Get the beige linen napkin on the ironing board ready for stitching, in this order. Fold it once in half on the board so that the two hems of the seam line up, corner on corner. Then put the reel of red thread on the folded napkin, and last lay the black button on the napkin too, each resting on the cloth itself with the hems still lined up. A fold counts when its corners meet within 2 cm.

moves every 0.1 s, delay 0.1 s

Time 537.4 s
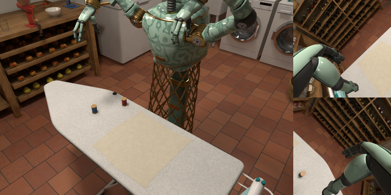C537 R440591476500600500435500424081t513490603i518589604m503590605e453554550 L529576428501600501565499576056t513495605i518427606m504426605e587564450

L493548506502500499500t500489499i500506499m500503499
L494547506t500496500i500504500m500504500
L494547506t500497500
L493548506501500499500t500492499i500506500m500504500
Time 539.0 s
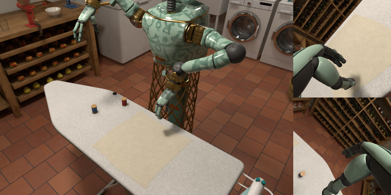C537 R440591476500600500435500424081t513490603i518589604m503590605e453554550 L517663435506600506565491576039t513486604i518435605m504434605e580591436

Re499501497 L497535503500500499500e481518495
L498527503
L499518502501500500500
L500508501
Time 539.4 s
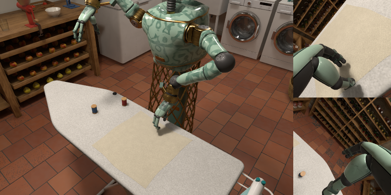C537 R440591476500600500435500424081t513490603i518589604m503590605e453554551 L516677436507599507565490576039t513486604i518435605m504434605e571599434

hold
hold
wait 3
L501499502
hold
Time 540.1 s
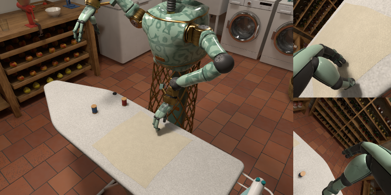C537 R440591476500600500435500424081t513490603i518589604m503590605e453554551 L516679436507599508565490576039t513486604i518435605m504434605e571600434

hold
L500500501
L500506501
L499512502499501500500
L499511502
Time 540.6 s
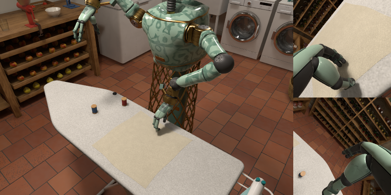C537 R440591476500600500435500424081t513490603i518589604m503590605e453554551 L516679436507599508565490576039t513486604i518435605m504434605e570600434

L500506502
L501505502501500499500i501498500
L501504502
L505504506
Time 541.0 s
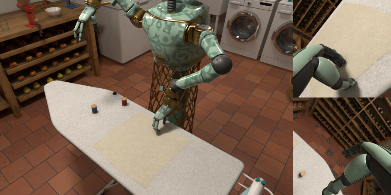C537 R441591477500600500435500424081t513490603i518589604m503590605e453554550 L516681436506600506565491575039t513486604i517436605m503435605e569602434

L509503512i501497501
L513503517m500501501
L517504520
L519504522i501507500
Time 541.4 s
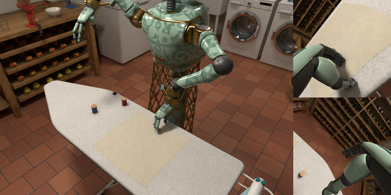C537 R440591476500600500435501424081t513490603i518589604m503590605e453554550 L518681439506600506565492575044t513487604i518427605m504433605e571602434

L519503522i500510500m500502500
L517503519i500511500
L514504515i500508500m500503500
L509503510
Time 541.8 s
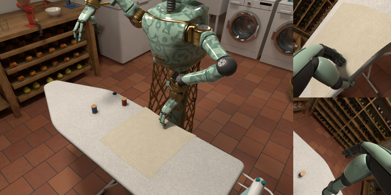C537 R440591477500600500435500424081t513490603i518589604m503590605e453554551 L524681447506600506565491575041t513487604i518434606m504432605e575604435

Lm500504500
Lm500504500
Li499502499
Li499501499m500504500
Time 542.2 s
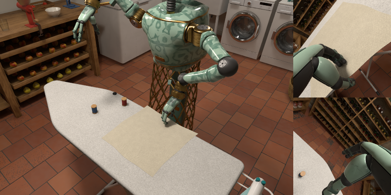C537 R440591476500600500435500424081t513490603i518589604m503590605e453554550 L526681449506600506565491575039t513487604i518436606m504433605e576605436

L503503503
Li500498500
Li500497501
L503503502
L503504502
L505504505i500498500
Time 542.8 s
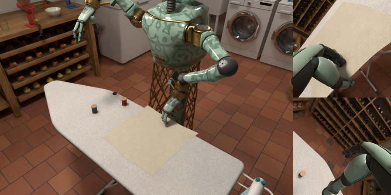C537 R440591477500600500435500424081t513490603i518589604m503590605e453554551 L526681449506600506565491575039t513487604i517436605m504434605e576605436

L507503507
L506503506
Li501499500
L504503503
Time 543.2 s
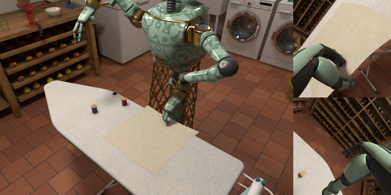C537 R440591476500600500435500424081t513490603i518589604m503590605e453554550 L527681450506600506565491575040t513487604i517434605m504434605e577605436

hold
hold
L506495503496500504500
L512491503491500508500m499504499
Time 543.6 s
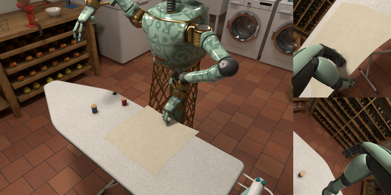C537 R440591477500600500435500424081t513490603i518589604m503590605e453554551 L528681450506600506566492575040t513487604i518434605m504435605e577605436

L523494497488499511500m499500500
L532499490487499512500i499501500m500498500
L534503485486500512500m500497500
L531506482485500511500
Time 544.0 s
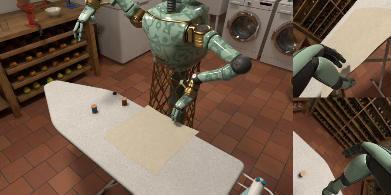C537 R441591477500600500435500424081t513490603i518589604m503590605e453554551 L538679447488599487564517575039t513487604i518434605m503436605e591606442

L524508484485500510500
L516508489486500511500
L507507494486501512500
L501507498486500511500t500498500i500502500m500502500
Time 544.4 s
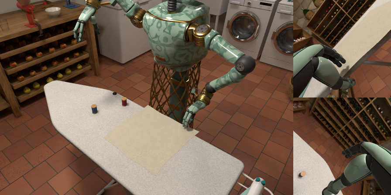C537 R441591476500600500435500424081t513490603i518589604m503590605e453554550 L547682439472590467559543568040t513487604i517435605m503434605e596608446

L498506499487500511500t500496500i500503500m500501500
L497505498488500510500t500497500m500503500
L494502495490500508500m500501500
L491499492492499506500t500494499i500504499m500502500
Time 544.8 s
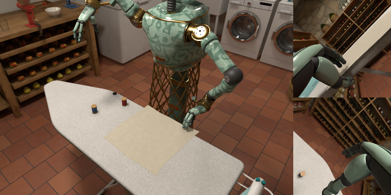C537 R440591476500600500435500424081t513490603i518589604m503590605e453554550 L546684437458576451550564558035t513484604i517437605m503436605e587620445

L494496494496499503500t500496500i500505500m500504500
L499495499499500501500t500496500
L501495502t500497500i500503500m500504500
L501496503t500497500i500504500m500504500
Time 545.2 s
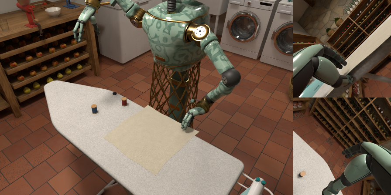C537 R440591476500600500435500424081t513490603i518589604m503590605e453554550 L544682435454572447547570555026t513479604i517442605m503440605e585622445

L501497503t500497500i500504500m500504500
L501497503t500497500i500504500m500504500
L501498502t500497500i501505500m500504500
L501499502t500497500m500504500
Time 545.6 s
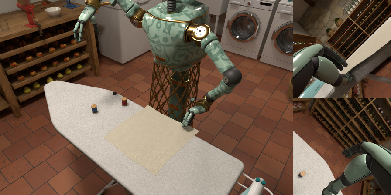C537 R441591476500600500435500424081t513490603i518589604m503590605e453554550 L544681436454572447547570555018t513476604i517446605m503445605e586621444

L501499502t500497500i500505500m500504500
L501499503t500496500i500505500m500504500
Li500505500m500504500
Lt499496500i500505500m500504500
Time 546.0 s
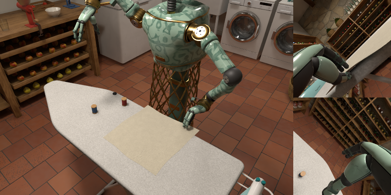C537 R441591476500600500435500424081t513490603i518589604m503590605e453554550 L545681436454572447547570555009t513472604i518452605m503450605e587621445

Lt499496500i500505500m500505500
Lt500496500i500505499m500505500
Lt500495500i500506498m500505500
Lt500494500i500506498m500505500
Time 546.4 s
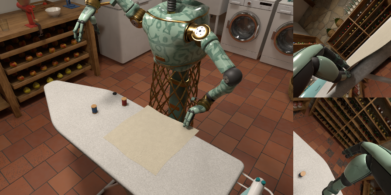C537 R441591476500600500435500424081t513490603i518589604m503590605e453554550 L545681436454572447547570554002t513470605i518456606m503455605e587621445

Lt500493499i499501499m500505500
Lt500496499i499502500m500502500
Lt500490497i499507498m501503498
L500500502t501485494i499511496m501504497
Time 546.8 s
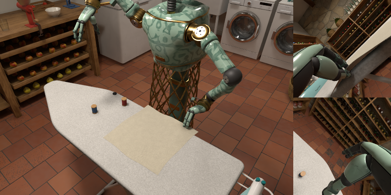C537 R441591476500600500435500424081t513490603i518589604m503590605e453554550 L545681436454572447547570555000t513469606i518455606m503458606e587621445

Lt501481493i498512495m501505497
hold
hold
Lt502483494
hold
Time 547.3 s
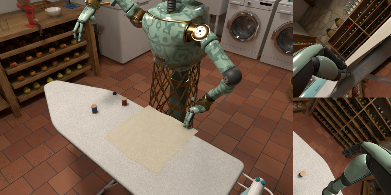C537 R440591476500600500435500424081t513490603i518589604m503590605e453554550 L545681436454572447547570554000t512468605i516457606m504458605e586621445

L500499502
L496487503499500500500
L490472503
L485466500499500500500e516477500
L482467497
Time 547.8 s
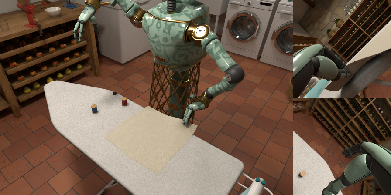C537 R441591476500600500435500424081t513490603i518589604m503590605e453554550 L543675437455572447547570554000t512467605i516457605m504458606e589617444

L480469493
L477472489
L475475486
L475478482
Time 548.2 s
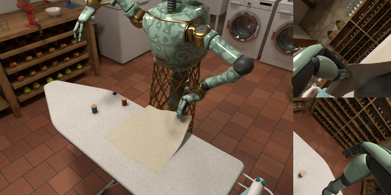C537 R441591476500600500435500424081t513490603i518589604m503590605e453554550 L534661433455571447547570554000t512467605i516457605m504458606e595608445

L474483479
L473488477
L474493475
L475497473
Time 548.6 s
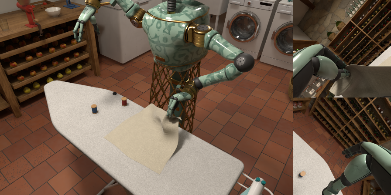C537 R441591476500600500435500424081t513490603i518589604m503590605e453554550 L522653424455571447547570554000t512467605i516457605m504457606e592604443

L476502472501500499500
L477506472504500496500
L480511471509500492500
L482515471512500490500e479494492
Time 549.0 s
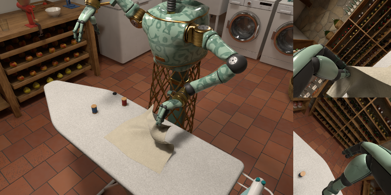C537 R440591476500600500435500424081t513490603i518589604m503590605e453554550 L511654411457574449549567556000t512467605i516457605m504457606e583602438

L485519473513500489500
L489522475514499488500
L492526478514499488500
L495529481513500488500
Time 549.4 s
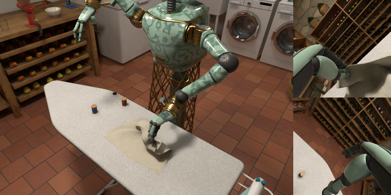C537 R441591476500600500435500424081t513490603i518589604m503590605e453554551 L504663399470589465558546567000t512467605i516457605m504457606e573599435

L500530484513500488500
L503529487513499489500
L502518494508499494500
L501505500502500498500
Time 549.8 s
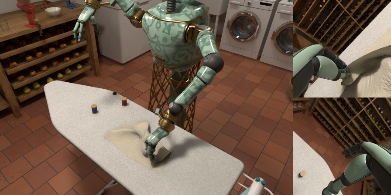C537 R440591476500600500435500424081t513490603i518589604m503590605e453554551 L503677391487598485564520574000t512467605i516457605m504457606e559600433

hold
L501499502
hold
hold
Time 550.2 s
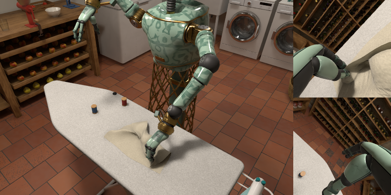C537 R441591477500600500435500424081t513490603i518589604m503590605e453554551 L504678391489598487564517575000t512467605i516457605m504457606e558600434

hold
hold
hold
L503492505
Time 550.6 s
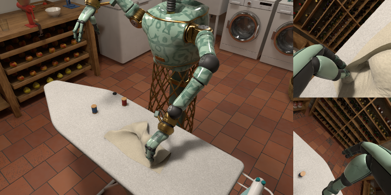C537 R440591476500600500435500424081t513490603i518589604m503590605e453554551 L503678391489598487564517575000t512467605i516457605m504457606e557600434

L506485507499500501500
L510480511498500502500
L513477515498500502500
L517479517498500501500
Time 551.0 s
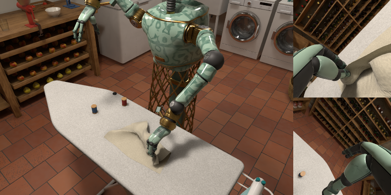C537 R440591476500600500435500424081t513490603i518589604m503590605e453554551 L506673393487598485564520574000t512467605i516457605m504457606e562595433

L519482519498500501500
L520486521499500501500e529495506
L521490522499500501500e528501507
L521493523498500502500
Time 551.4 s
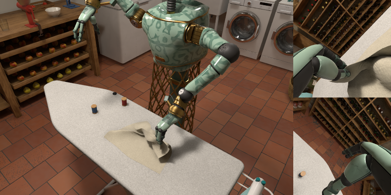C537 R441591476500600500435500424081t513490603i518589604m503590605e453554551 L514665401485597482564523574000t512467605i516457605m504457606e575590435

L521496524
L522500524499500501500
L522503524498500501500
L521506524498500501500
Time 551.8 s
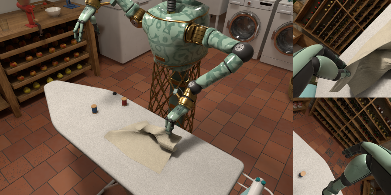C537 R441591476500600500435500424081t513490603i518589604m503590605e453554551 L523663410483596480563526573000t512467605i516457605m504457606e589593440

L519508523499500501500
L516509519499501501500
L512507514498501501500
L506504508499500501500
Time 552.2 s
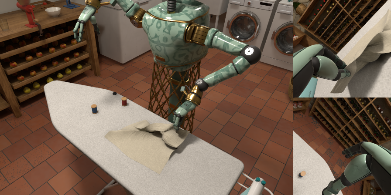C537 R441591476500600500435500424081t513490603i518589604m503590605e453554550 L532666419481595477563530572000t512467605i516457605m504457606e600599448

L502501503
hold
hold
hold
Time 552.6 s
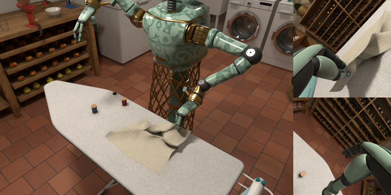C537 R440591476500600500435500424081t513490603i518589604m503590605e453554550 L533667421480595477562531572000t512467605i516457605m504457606e602600449

hold
hold
hold
hold
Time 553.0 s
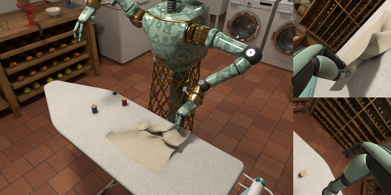C537 R441591476500600500435500424081t513490603i518589604m503590605e453554550 L533667421480595477562531572000t512467605i516457605m504457606e602600449

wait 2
Re495506496
Re492509496
R504504498500497499500t500507501i500493501m500492500 L500499502
R513512491501491496500t500512501i500488501m500488500e494507487
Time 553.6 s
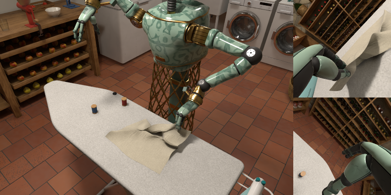C537 R441591476500600500435500424081t513490603i518589604m503590605e451556550 L533667421480595477562531572000t512467605i516457605m504457606e602601450

R522518485502486493500t500512501i500487501m500488500e493509482
R526521482502484492500t500512500i500489500m500488500e495509479
R528521481501484492500t500511500i500489500m500488500e496510479
R529521481500484491500i500494500m500492500e495512479
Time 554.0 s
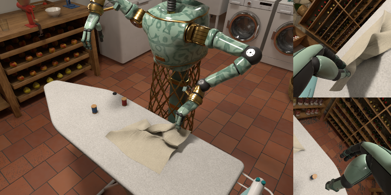C537 R449598470508600504450507414059t513503605i518574606m503576605e449559544 L533667421480595477562531572000t512467605i516457605m504457606e602600450

R530521482499485490500t500508500i500496500m500498500e495514478
R531521482497485490500t500501500i500498500m500498500
R532521480496486490500t500502500i500498500
R534522479495487489500t501513498i500490499m500493499
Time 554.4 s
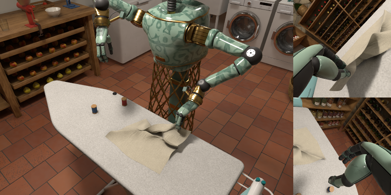C537 R463607460521598506473512404043t513512605i518567606m503568605e447565535 L533667421480595477562531572000t512467605i516457605m504457606e602600449

R535523478493487489500t500502500i500497500m500499500
R535523476491489489500t501512498i500492498m500495499
R535524475490492490500t499495500i500503500m500501500e503526474
R534525475489495491500e506526474
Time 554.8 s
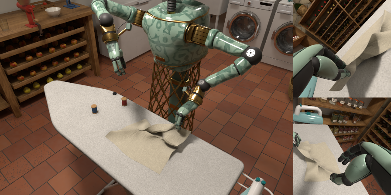C537 R479617449536593503494505400031t513519604i518561605m503564605e447573525 L533667421480595477562531572000t512467605i516457605m504457606e602600450

R532527475489498493500e510522475
R529531476489502495500e516515474
R524533480491505498500i500501500e521507476
R517530487494505501500e521505479
